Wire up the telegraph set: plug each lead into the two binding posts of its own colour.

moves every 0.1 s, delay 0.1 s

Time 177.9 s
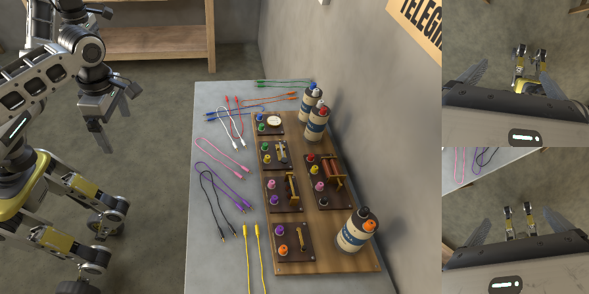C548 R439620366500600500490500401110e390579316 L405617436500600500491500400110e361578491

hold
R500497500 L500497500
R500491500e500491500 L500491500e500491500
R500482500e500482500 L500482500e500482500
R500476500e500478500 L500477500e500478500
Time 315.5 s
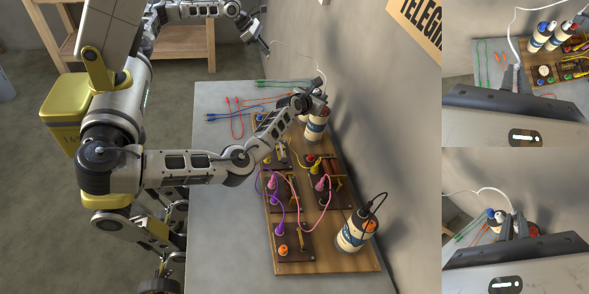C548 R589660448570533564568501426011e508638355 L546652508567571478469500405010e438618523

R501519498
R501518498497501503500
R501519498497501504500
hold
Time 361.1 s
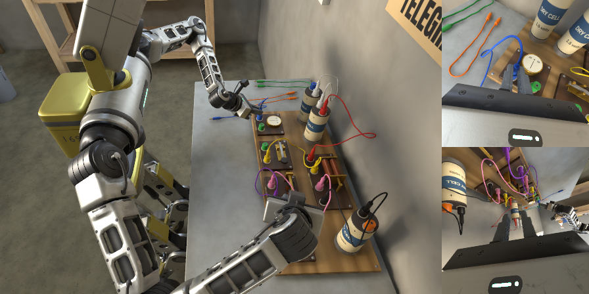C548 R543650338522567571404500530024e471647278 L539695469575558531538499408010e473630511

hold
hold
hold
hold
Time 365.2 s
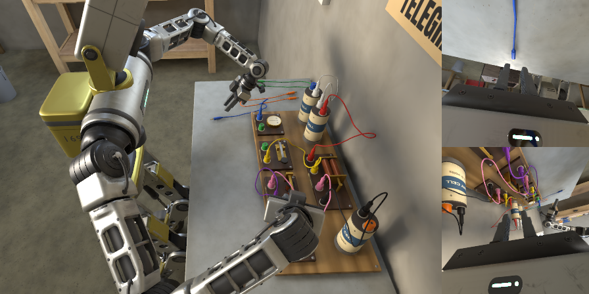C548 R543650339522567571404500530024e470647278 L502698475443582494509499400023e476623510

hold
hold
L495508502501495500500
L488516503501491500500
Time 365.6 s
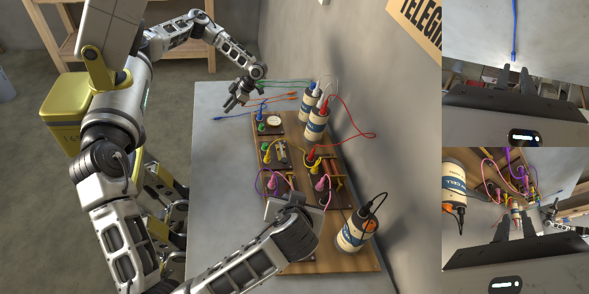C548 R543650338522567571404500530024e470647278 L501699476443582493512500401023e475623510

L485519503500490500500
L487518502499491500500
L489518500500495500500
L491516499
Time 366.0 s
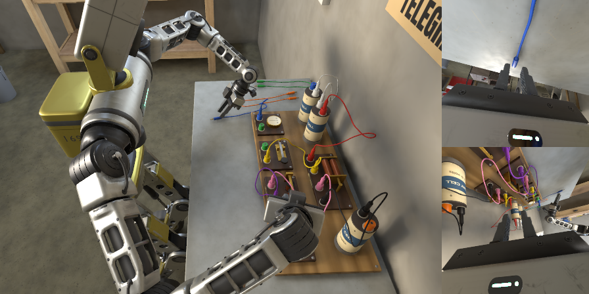C548 R543650339522567571404500530024e470647278 L496708476444582486524500403023e471626512

L495512499
L498509499
hold
L500501500
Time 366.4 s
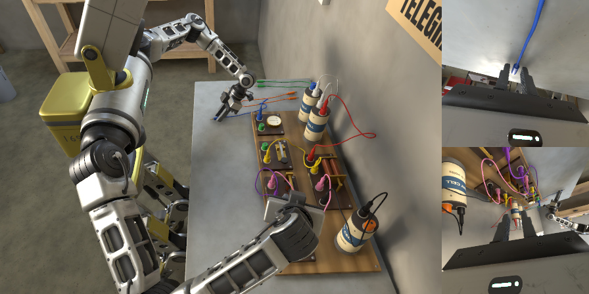C548 R543650339522567571404500530024e470647278 L494711476444582487524500403023e471628512

L500501500500500500476
hold
hold
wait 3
L501491501
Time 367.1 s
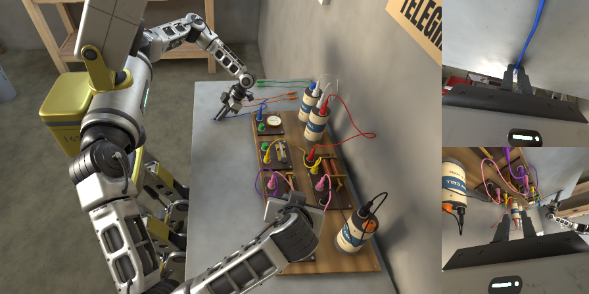C548 R543650339522567571404500530024e470647278 L494711476444582487524500403010e471628512

L504479501499500498500
L512467500498503493500
L521460499497506487500
L533457499496508481500
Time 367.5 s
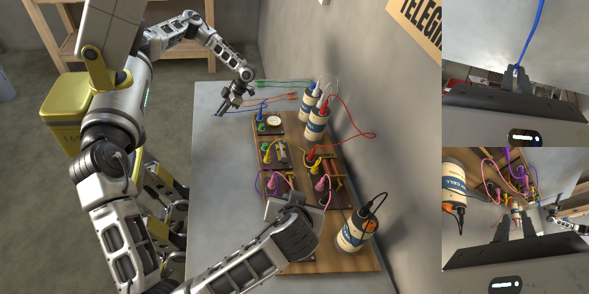C548 R543650339522567571404500530024e470647278 L498701476450586486521497402010e467622515

L542458499495510477500e493481505
L549461499495511475500
L552464499495512475500
L554467498494512475500
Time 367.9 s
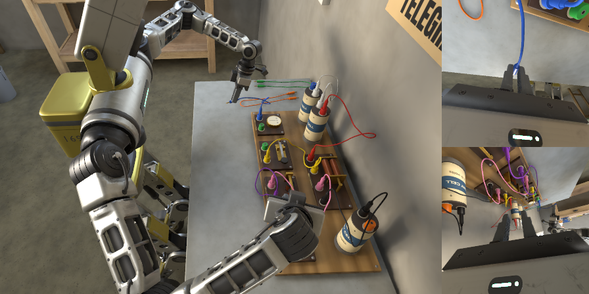C548 R543650339522567571404500530024e471647278 L517683476480597485502485401010e465616516

L556469498494511474500
L556471498494511474500
L556471498495511474500e505494497
L557472498495511474500
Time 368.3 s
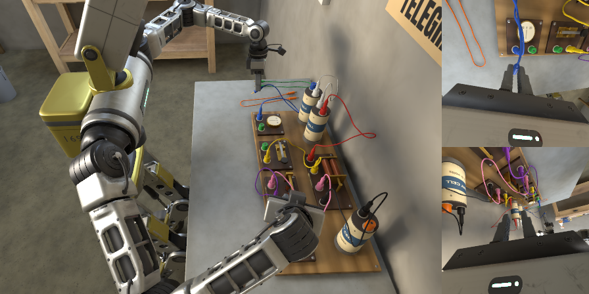C548 R543650339522567571404500530024e471647278 L541669475515596477478481404010e467614515

L558472498494512474500
L557473498494512473500
L556473498494511473500
L551476498494511475500
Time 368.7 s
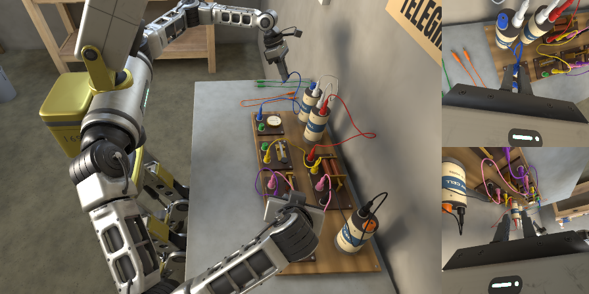C548 R543650339522567571404500530024e471647278 L566657474545582465455487412010e473616512

L545481498495510477500
L535490499496508481500
L524498499497506486500e510511492
L515508499498503492500e508508494
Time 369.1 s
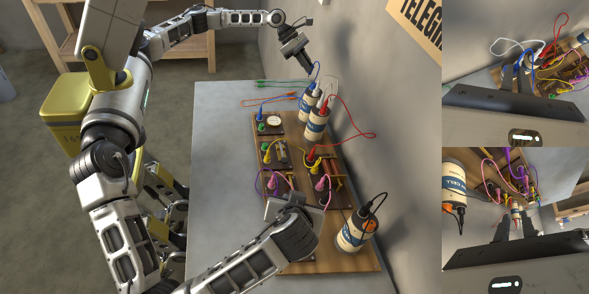C548 R543650339522567571404500530024e470647278 L584650474562562452440498420010e479621508

L509515499
L505512500
hold
L499500500500500500500
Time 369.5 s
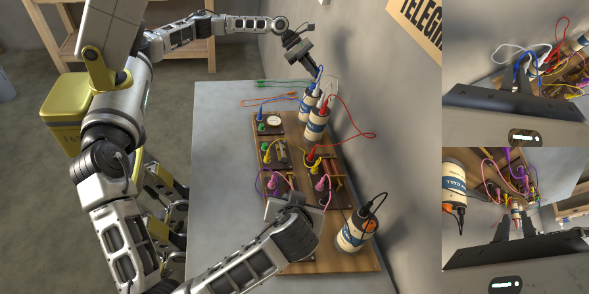C548 R543650339522567571404500530024e471647278 L588654474564559450439500421010e480623506

hold
hold
hold
hold
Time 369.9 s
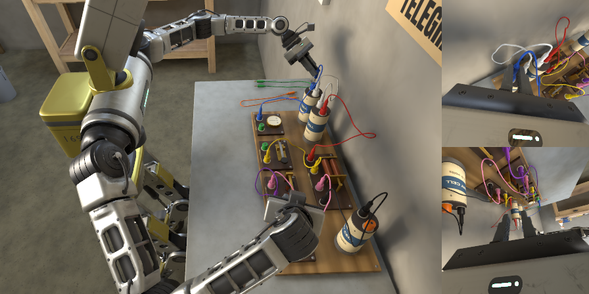C548 R543650339522567571404500530024e471647278 L587654474564558450439500421010e480623506

hold
L501502500
L501505500
L501506500
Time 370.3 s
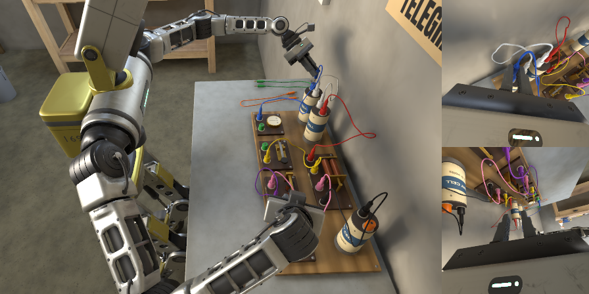C548 R543650339522567571404500530024e471647278 L588655474564559450439500421010e480623506

L500505500
L500504500
L500504500
L500504500
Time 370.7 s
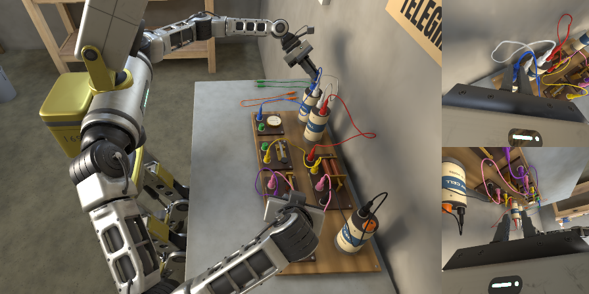C548 R543650339522567571404500530024e471647278 L588657474564559450439500421010e481624506

L500503500
L500502500
hold
hold
L500507500
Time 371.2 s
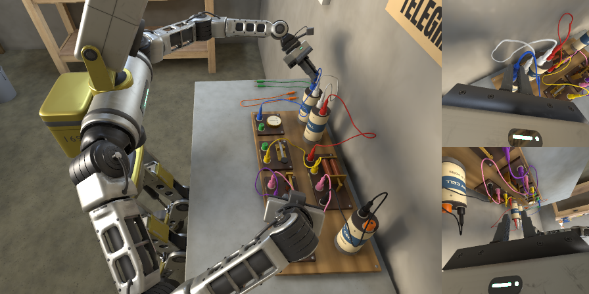C548 R543650339522567571404500530024e471647278 L588658474564558450439500421010e480625506

L500512500
L500515500501500501500
L499516499501500502500
L499520499502500503500
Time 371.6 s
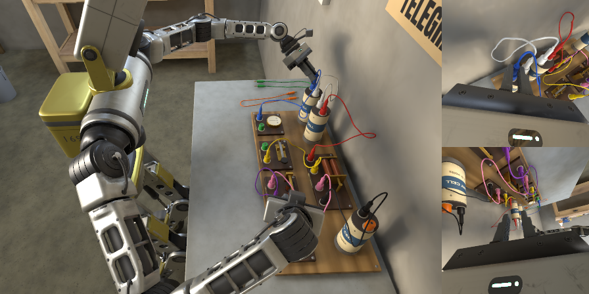C548 R543650339522567571404500530024e471647278 L588659474565557450439501421010e480626506

L499524499502501504500
L499522499
hold
hold
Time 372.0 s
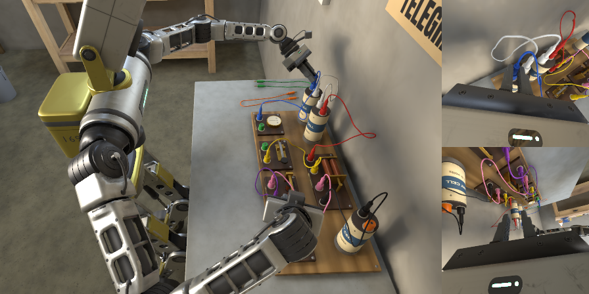C548 R542650338522567571404500530024e471647278 L588661474566557450439501421010e480627506

L499513499502500504500
L500506500501500503500
L500502500
L500498500
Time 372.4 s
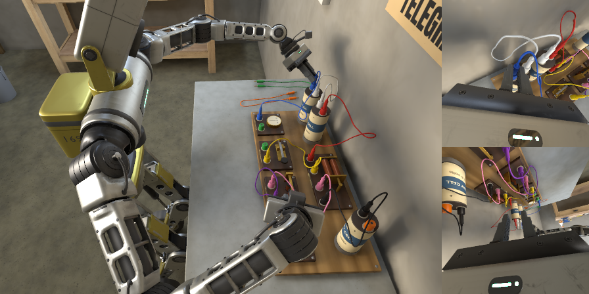C548 R543650339522567571404500530024e471647278 L588661474565558450439500421010e480627506

L500498500500501501500
hold
hold
R498492495 L495489504501500499513
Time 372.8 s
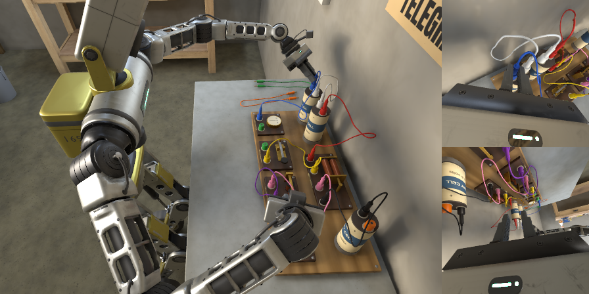C548 R543650339522567571404500530024e471647278 L588661474564558450439499421010e480627506

R495486487 L490482509503501499500e489488510
R489492471 L485482515510508498500e493487508
R486503459 L486492517518515498500e497489503
R485508456 L489502517523519496500e502491500
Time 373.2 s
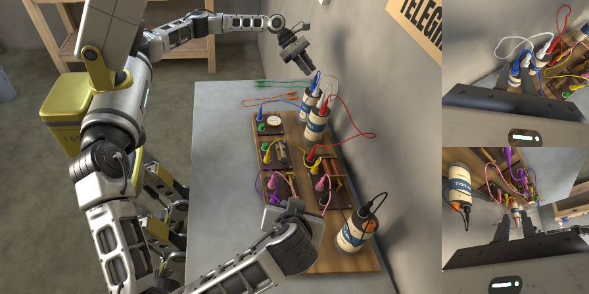C548 R539647327522567571405500530024e464643273 L582654480560564452430513430023e478622509

R486509461 L490511517525521496500
R490506471 L492516518526522496500
R494504481 L493519518527522496500
R497502491 L493520518527522496500
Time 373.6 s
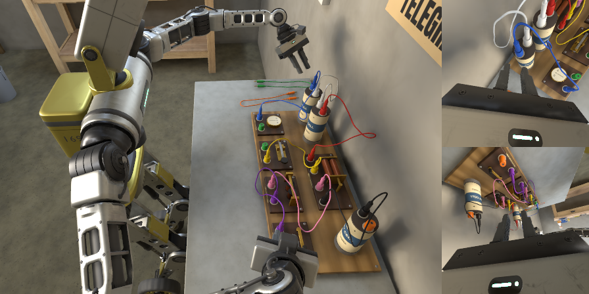C548 R534650314522566571404500530024e455640269 L579660487550578462414539466023e479620508

R499501497 L492521518526522495500
L492521519526522495500
L492522520527522496500
L493521519527521496500e494498504
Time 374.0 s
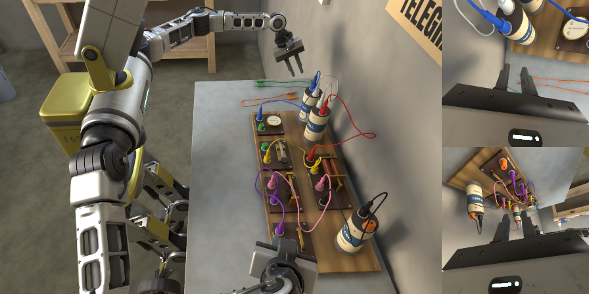C548 R534650313522567571404500530024e455640269 L575669496545587479414549514023e478621508

L493521518526521495500
L493520519526522495500
L492521519526522496500
L493520518526521496500
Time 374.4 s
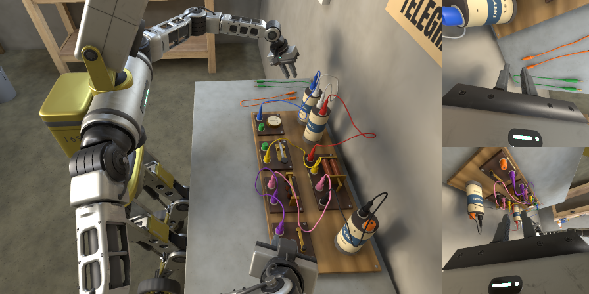C548 R534650313522567571404500530024e455640269 L572679504548588499429539559023e474621511

L493521518526521495500
L494521517526521495500
L495521516525520496500
L498523514521517497500
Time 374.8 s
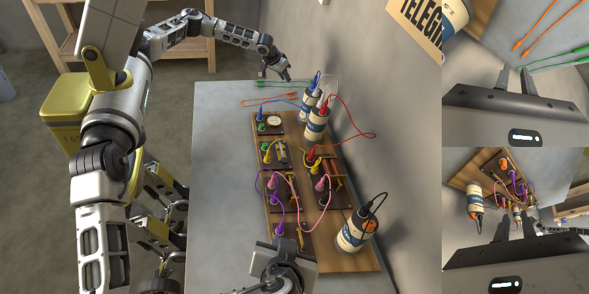C548 R534650313522567571404500530024e455640269 L569688511556581516455513588023e470624513

L501525512516514497500
L504524508509508498500
L505521505
L504512502e508502495
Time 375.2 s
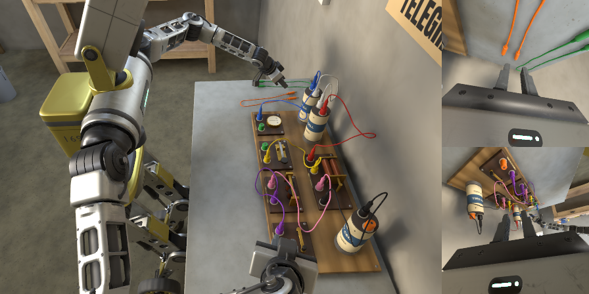C548 R534650313522567571404500530024e455640269 L570698515561577521467500595023e471628512

L501504501
hold
hold
L507508504500501500500
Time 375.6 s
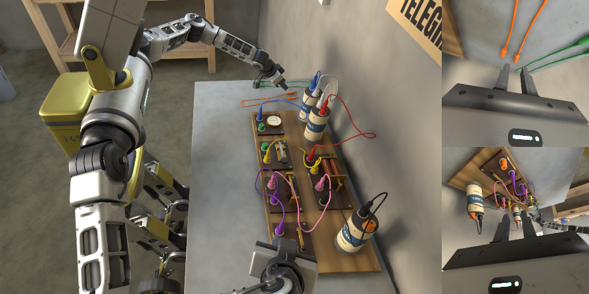C548 R534650313522567571404500530024e455639269 L571699515561577521467500594023e472627512

L515515507
L518517507500502500500
L517516507
L513516506500501500500
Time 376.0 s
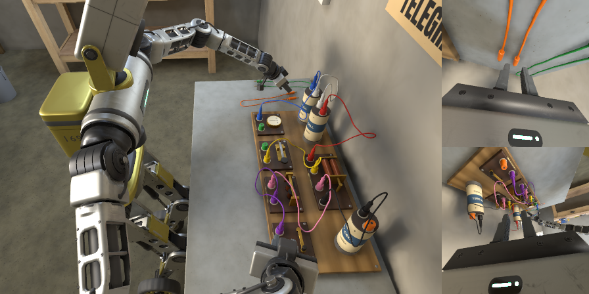C548 R534650313522567571404500530024e455639269 L578706519561577519469500595023e479632506

L510515503
L506512502
L503508501
hold
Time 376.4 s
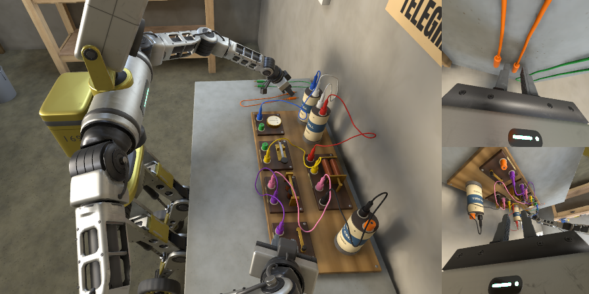C548 R534650313522567571404500530024e455639269 L580711520561577519470500595023e483636501

hold
L500501500500500500476
hold
hold
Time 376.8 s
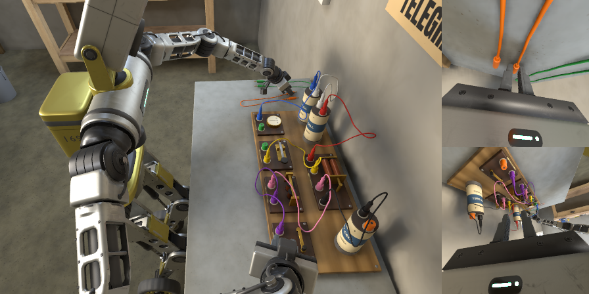C548 R534650313522567571404500530024e455639269 L580711520561577519470500595010e483636501

hold
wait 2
L498490499
L496476499
L489461501
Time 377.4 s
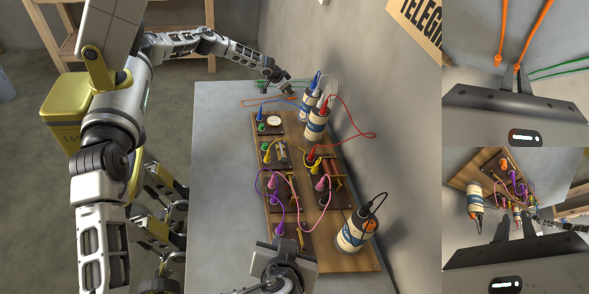C548 R534650313522567571404500530024e455639269 L580706519561577519470500595010e481633504

L481453500498498500500
L473448499495496500500
L467446498493494500500
L463446498491494499500
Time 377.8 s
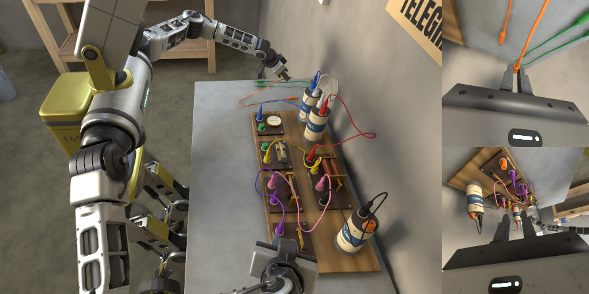C548 R534650313522567571404500530024e455639269 L569685519561577518464506593010e466622516

L461446498490494498500
L461447498490493497500
L461447498490493497500
L461447498490494497500
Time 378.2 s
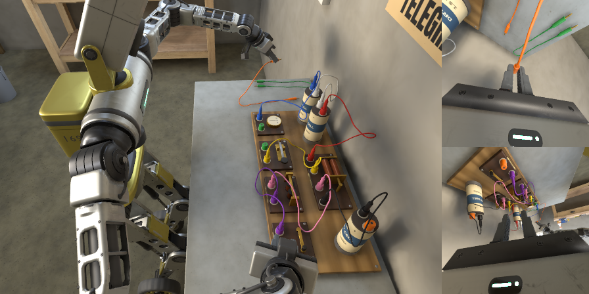C548 R534650313522567571404500530024e455639269 L552661518563577513456521587010e446616522

L461447498489494497500
L462449498489494497500
L464451498489494497500
L468456498489495497500e475504499
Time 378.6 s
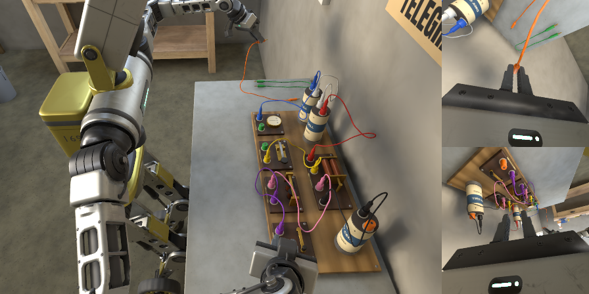C548 R534650313522567571404500530024e455639269 L535639517566575507450536579010e430615523

L472461499489495498500e481505499
L475465499488495498500e486504499
L476467498488495499500e489503499
L477469497486495499500e494503498
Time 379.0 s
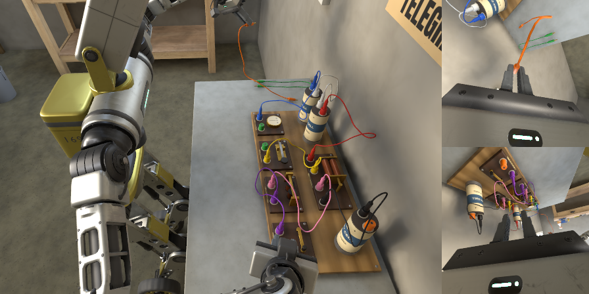C548 R534650313522567571404500530024e455640269 L523623516568573500446550567010e423617523

L478470494483493500500e497502499
L481476482478491504500e502500499
L485482467475491507500e507498501
L490491452477493509500
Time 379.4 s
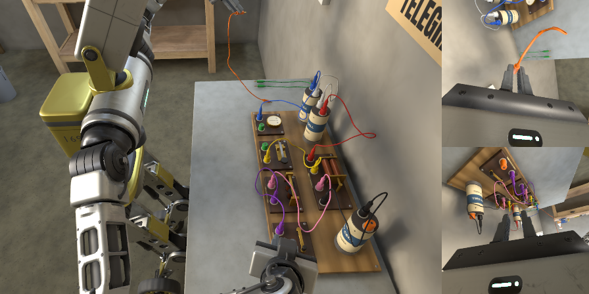C548 R534650313522567571404500530024e455639269 L515612508566574485436565541010e424617523

L493498442480495510500
L495501436483496510500
L496502435486497509500
L497503434488498509500
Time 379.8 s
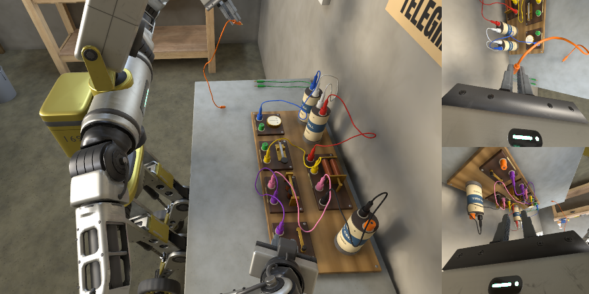C548 R534650313522567571404500530024e455640269 L513612481556577469425563520010e431614523

L497502439489498508500
L497501462493499505500
hold
L500500500
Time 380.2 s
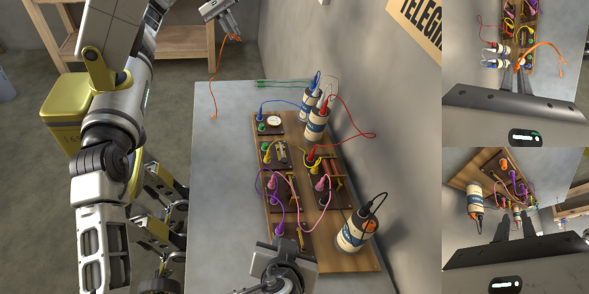C548 R534650313522567571404500530024e455640269 L512613464551577462420559512010e438611523

L501500501
hold
L500500495
L498501473496499503500
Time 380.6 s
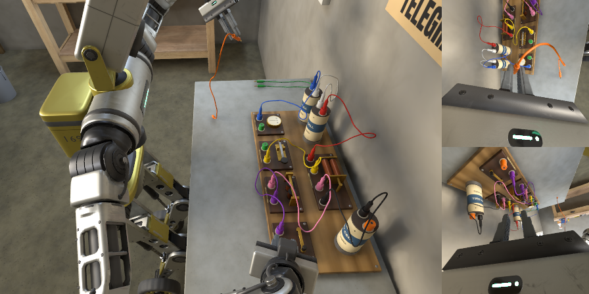C548 R534650313522567571404500530024e455640269 L512613464551577462420559512010e439611523

L497501448492498507500e529485495
L497502435491498508500
L496502433492498508500
L495502434491498508500
